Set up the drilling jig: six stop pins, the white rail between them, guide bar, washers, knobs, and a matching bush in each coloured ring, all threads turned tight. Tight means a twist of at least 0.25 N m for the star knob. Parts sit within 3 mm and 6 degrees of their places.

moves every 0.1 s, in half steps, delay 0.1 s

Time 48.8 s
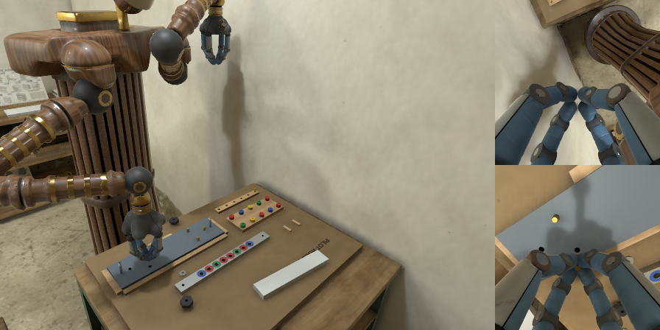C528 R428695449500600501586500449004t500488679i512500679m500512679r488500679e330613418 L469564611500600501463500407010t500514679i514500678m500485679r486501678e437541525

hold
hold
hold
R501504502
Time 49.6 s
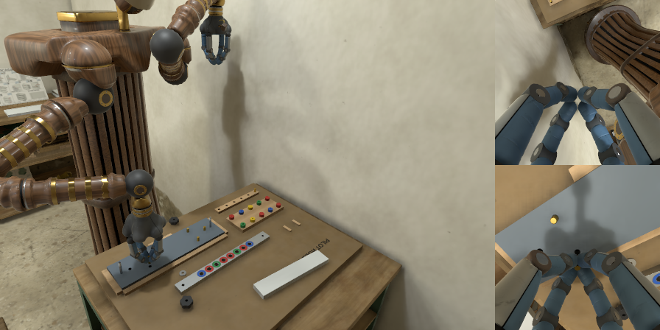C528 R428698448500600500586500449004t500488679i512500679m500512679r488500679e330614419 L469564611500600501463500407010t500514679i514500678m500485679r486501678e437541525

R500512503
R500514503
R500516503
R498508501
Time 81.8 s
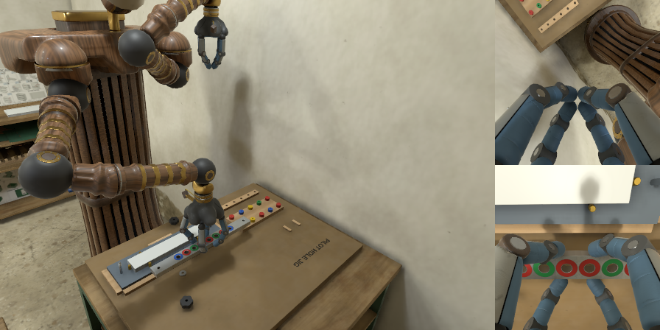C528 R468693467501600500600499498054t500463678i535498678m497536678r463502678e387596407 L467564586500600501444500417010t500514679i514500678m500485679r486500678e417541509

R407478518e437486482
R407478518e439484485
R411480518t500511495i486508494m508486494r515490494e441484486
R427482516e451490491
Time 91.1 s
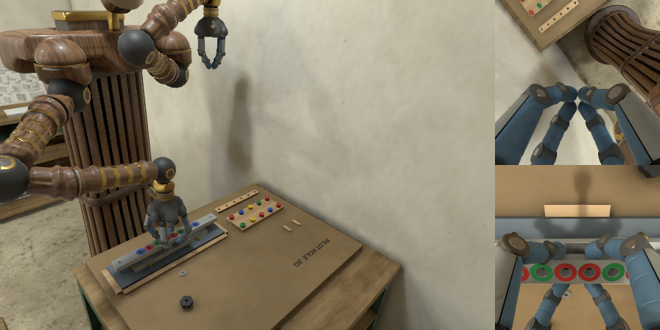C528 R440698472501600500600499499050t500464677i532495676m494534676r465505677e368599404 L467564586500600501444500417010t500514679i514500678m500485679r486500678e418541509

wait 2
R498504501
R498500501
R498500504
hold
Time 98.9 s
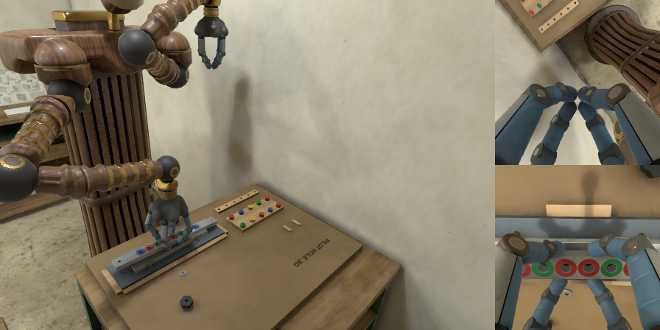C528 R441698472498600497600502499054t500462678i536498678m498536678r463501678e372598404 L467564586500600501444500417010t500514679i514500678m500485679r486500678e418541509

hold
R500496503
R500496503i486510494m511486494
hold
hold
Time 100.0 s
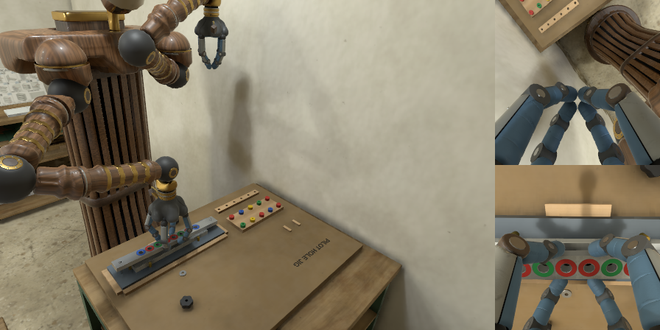C528 R441698472498600498600502499055t500462678i536498678m498537678r463502678e371598404 L467564586500600501444500417010t500514679i514500678m500485679r486500678e418541509

R500498503
hold
hold
hold
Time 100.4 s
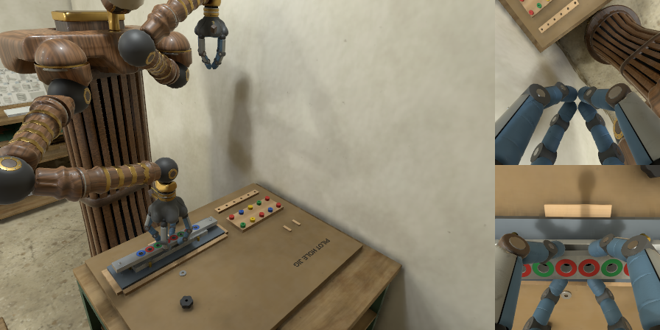C528 R441699472499600498600501499055t500462678i536498678m498537678r463502678e370599404 L467564586500600501444500417010t500514679i514500678m500485679r486500678e418541509

R500498503502500499500
R500500503
R497500502500500497500
R497500502
R500500503
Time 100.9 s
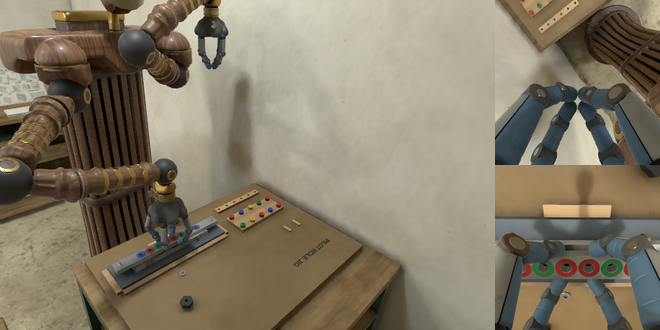C528 R441699472500600500600500499055t500462678i536498678m498537678r463502678e369600404 L467564586500600501444500417010t500514679i514500678m500485679r486500678e418541509

R500500503500500500500
hold
R500498503
hold
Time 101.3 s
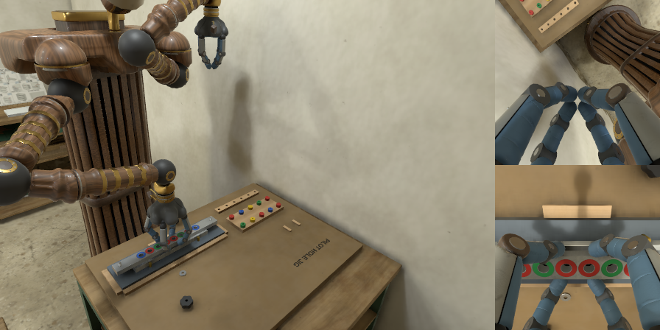C528 R440700472501600500600499499054t500463678i536498678m498537678r463502678e368600404 L467564586500600501444500417010t500514679i514500678m500485679r486500678e418541509

hold
Rt500506497i493504497m504493497r508496497
Rt500499500i499500500m500499500r501500500
Ri501500500m500501500r499500500
Rt500498500i502501500m501502500r498499500
Rt500498500i503501500m501502500r498499500
Rt500497500i503501500m501503500r498499500
Rt500492500i510502500m502509500r491498500
Rm502508500r490497500
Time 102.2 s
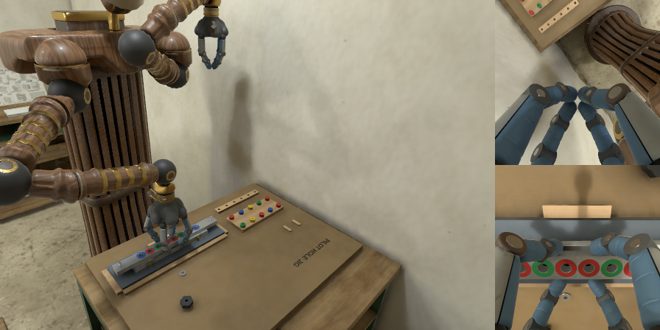C528 R440700472500600500600500499065t500457678i541498678m498542678r458502679e368600404 L467564586500600501444500417010t500514679i514500678m500485679r486500678e418541509

Rr493498500
Rr498499500
Ri501500500
Ri500500501
R500490503m501500500e500488497
R500474503
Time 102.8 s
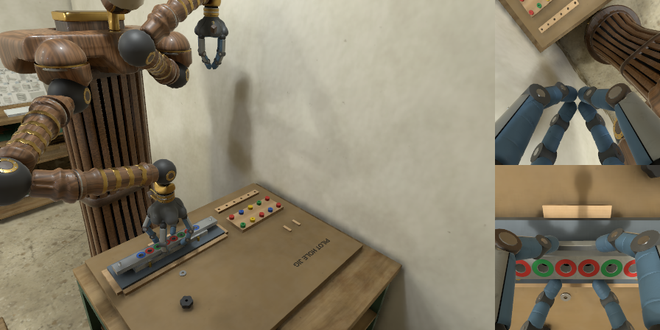C528 R440700472500600500600500499076t500452678i548499678m499548678r452500679e368600404 L467564586500600501444500417010t500514679i514500678m500485679r486500678e418541509

R500462503
R498456504
R500452503
R500450503
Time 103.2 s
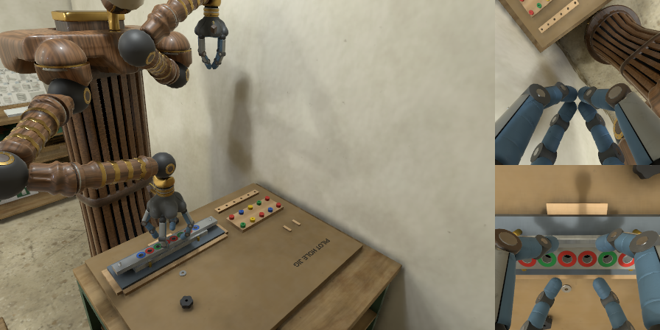C528 R440692472501600500600499499076t500452678i548499679m500548678r452500679e368595403 L467564586500600501444500417010t500514679i514500678m500485679r486500678e418541509

R500462503
R500484503e502484499
hold
hold
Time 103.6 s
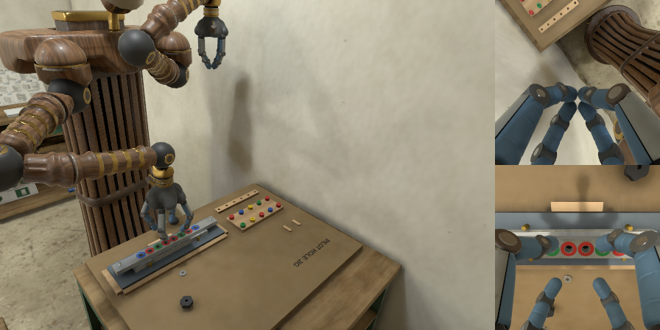C528 R440685472500600500600500499076t500452678i548499679m500548678r452500679e368590403 L467564586500600501444500417010t500514679i514500678m500485679r486500678e418541509

hold
R500498503t500497502i505501501m500503502r495500502
Rt500482505i523501504m500518505r476500505
Rt500466505i556500502m500540505r445500501
Rt500451500i582500484m500552499r419500484
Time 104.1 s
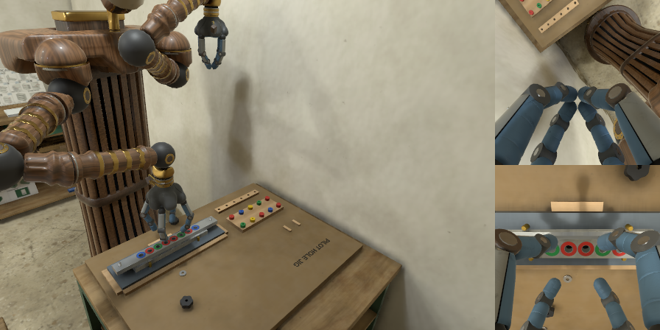C528 R440685472500600500600500499098t500441682i561500682m500558682r438500683e368590403 L467564586500600501444500417010t500514679i514500678m500485679r486500678e418541509

Rt500458496i572500475m500544495r428500475
hold
Rt500487497i518500487r482500487
Ri507500495r493500494
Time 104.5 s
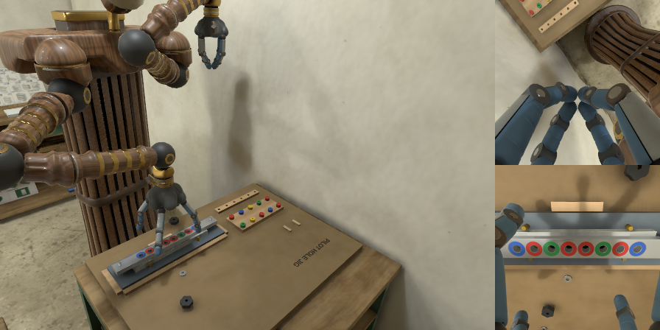C528 R440685472500600500600500499192t500394680i638500663m500606680r361500663e368590403 L467564586500600501444500417010t500514679i514500678m500485679r486500678e418541509

Rt500498499i504500497
Rt500501500
R510500503504506499500t500508500m500494500
R528500502510516500500t500513500m500489500
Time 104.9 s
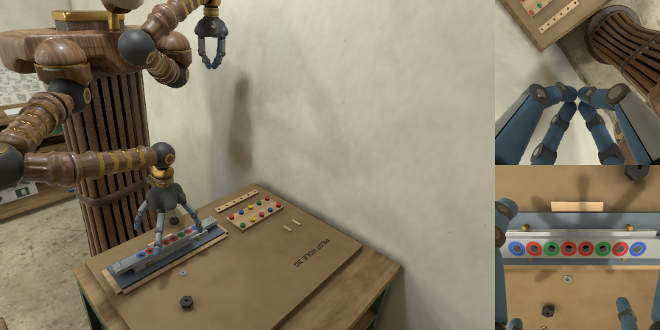C528 R440685472500600500600500499195t500390679i645500659m500609679r354500657e368590403 L467564586500600501444500417010t500514679i514500678m500485679r486500678e418541509

R542502499514524499500m500488500
R549504499518526497500t500509500m500489500
R549504499519526496500t500506500m500489500
R549502499518528494500t500505500m500489500
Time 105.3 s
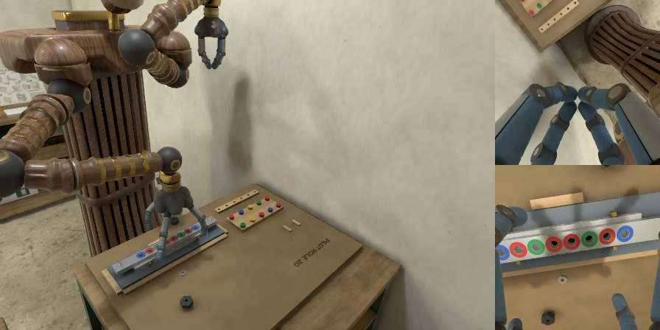C528 R449686472502599510598500483173t500403679i643500660m500596679r354500657e367596403 L467564586500600501444500417010t500514679i514500678m500485679r486500678e418541509

R547502500518528494500t500505500m500489500
R547502500517526493500t500507500m500489500e489536505
R547504500516528491500t500508500m500489500e489534505
R547504500516528491500t500508500m500488500
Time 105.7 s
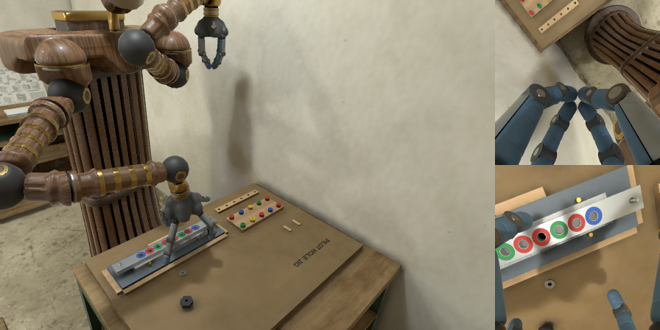C528 R462687472510596524592500460148t500412679i643500660m500580679r354500657e364606405 L467564586500600501444500417010t500514679i514500678m500485679r486500678e418541509

R547504500517526490500t500508500m500488500
R547504500516526488500t500508500m500488500
R546504501513526488500t500508500m500488500
R543502501512526489500t500508500m500488500
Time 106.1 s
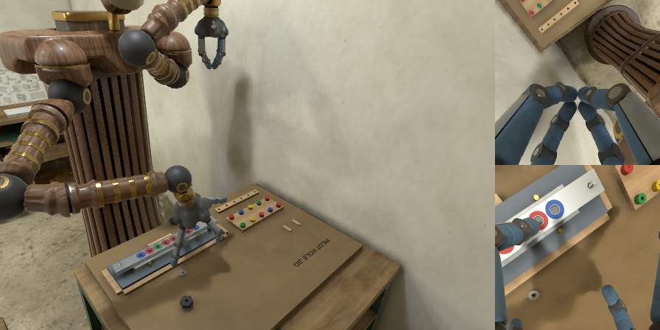C528 R472688472521592533582501443127t500421679i643500660m500568679r354500657e362613406 L467564586500600501444500417010t500514679i514500678m500485679r486500678e418541509

R531500502509518491500t500508500m500488500
R513500501504508495500t500511500m500488500
Rt500512500m500487499
R498498504t500512500m500487494
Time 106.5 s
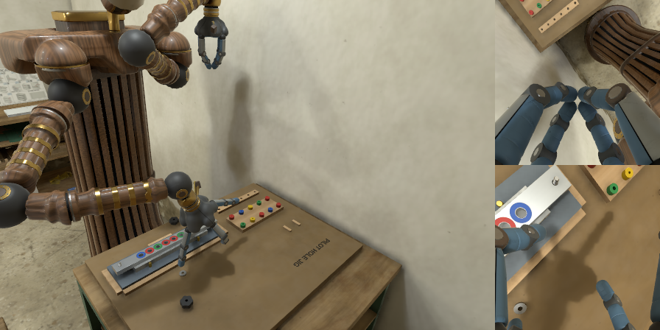C528 R479688471531588535574501433098t500434679i643500660m500552679r354500657e360620408 L467564586500600501444500417010t500514679i514500678m500485679r486500678e418541509

Rt500513499m500488489
Rt500513499m500489486
Rt500513496m500489489
Rt500512492m500489494
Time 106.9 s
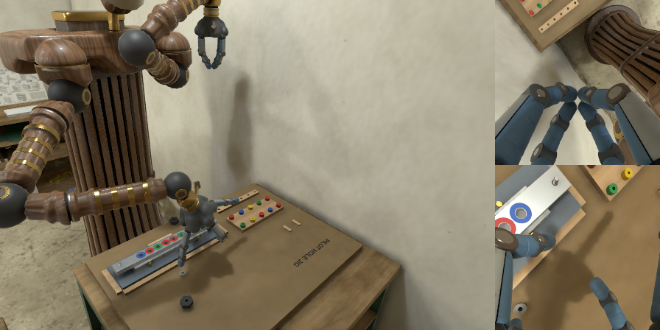C528 R479688471531588535574501433065t500451678i643500660m500536666r354500657e360620408 L467564586500600501444500417010t500514679i514500678m500485679r486500678e418541509

Rt500510489m500496498
Rt500512488m500496500
Rt500512492m500498500
hold
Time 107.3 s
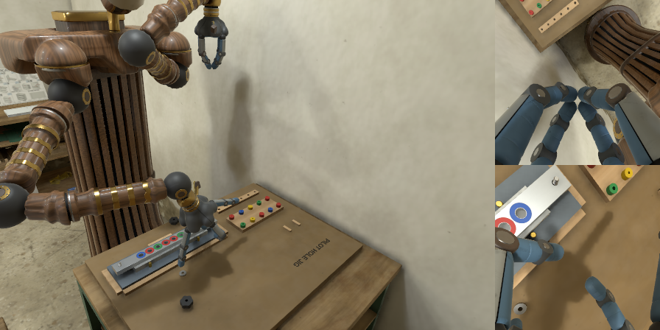C528 R479688471531588535574500433045t500464667i643500660m500529663r354500657e360620408 L467564586500600501444500417010t500514679i514500678m500485679r486500678e418541509

R500504503t500500502m500498499r501500501e502496499
R502516503t500492504m500499500r500500501
R502526503t500498499
R501528504t500502497
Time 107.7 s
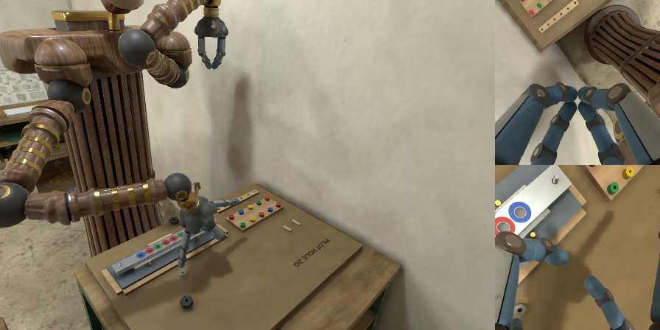C528 R479691471531588535574501433040t500467666i643500660m500527663r354500657e361621409 L467564586500600501444500417010t500514679i514500678m500485679r486500678e418541509

R500524503t500506497
R500520503t500506498i501500499m500496498r501500501
R503516500t500503500i503500497m500501500r499500499
R510508493i504500496m500501500
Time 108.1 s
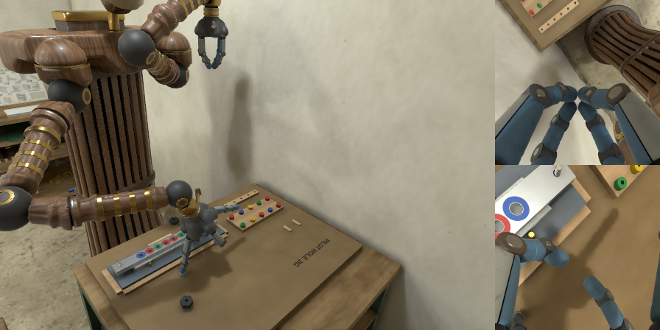C528 R479696471531588535574501433032t500473662i642500661m500525662r356500659e361624410 L467564586500600501444500417010t500514679i514500678m500485679r486500678e418541509

R517500485m500502501r498500498
R523500481r502501501
R523500481e514496499
R521500482r502501501e512494499
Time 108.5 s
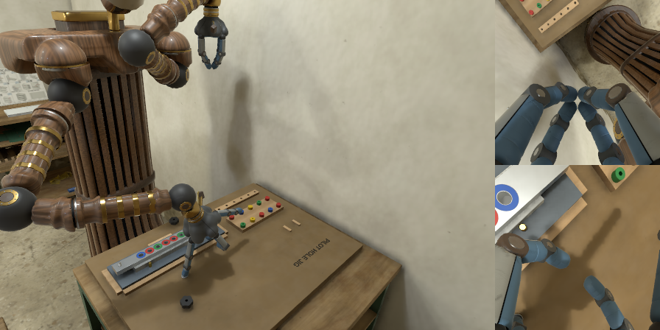C528 R483697468531589535574501433034t500473663i642500661m500527663r356499659e363624410 L467564586500600501444500417010t500514679i514500678m500485679r486500678e418541509

R517500485r500502500
R508500494r495502495
R503500500r493502494
Rr493501493
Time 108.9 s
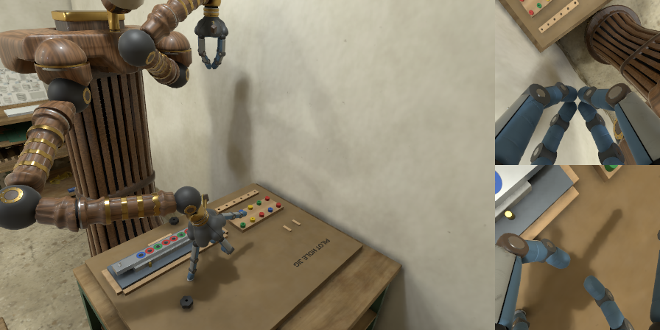C528 R486697464530589534574501433034t500473663i642500661m500527663r361500664e366622410 L467564586500600501444500417010t500514679i514500678m500485679r486500678e418541509

Rr493501493
Rr498501497
Rr497500496
Rr497500495
R500494503r495500494
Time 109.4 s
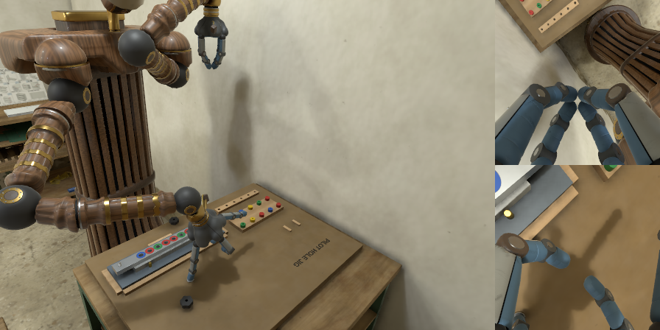C528 R486697464531589534574500433034t500473663i642500661m500527663r358501661e366622410 L467564586500600501444500417010t500514679i514500678m500485679r486500678e418541509

R498478504r495500493
R493470498497500502500r491499489
R475482476487498509500r495499496
R457502457480496517500r497499497e505452484
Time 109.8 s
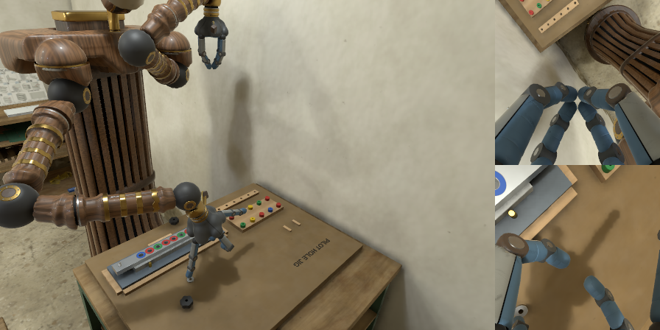C528 R485693463529590532574500433034t500473663i642500661m500527663r356500659e366620409 L467564586500600501444500417010t500514679i514500678m500485679r486500678e418541509

R447522445475494520500r498500498e509450486
R445532441472494523500r499500499e515456489
R443536442473496524500e517464493
R447536445472496523500e521468495
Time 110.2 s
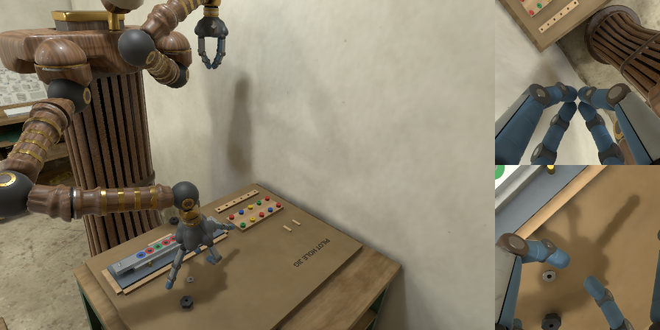C528 R472699450513598515577499436034t500473663i642500661m500527663r353500657e367610406 L467564586500600501444500417010t500514679i514500678m500485679r486500678e418541509

R457528455477496519500e522472496
R468520469483496515500
R482510486490498507500
hold
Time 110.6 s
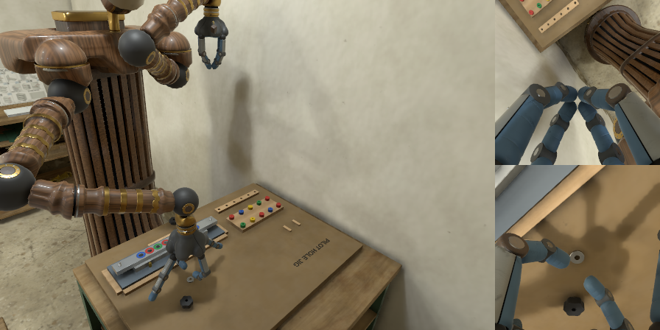C528 R463705439501600501579500438034t500473663i642500661m500527663r353500657e369604405 L467564586500600501444500417010t500514679i514500678m500485679r486500678e418541509

R500498503498500501500
hold
R501500504
R503508508
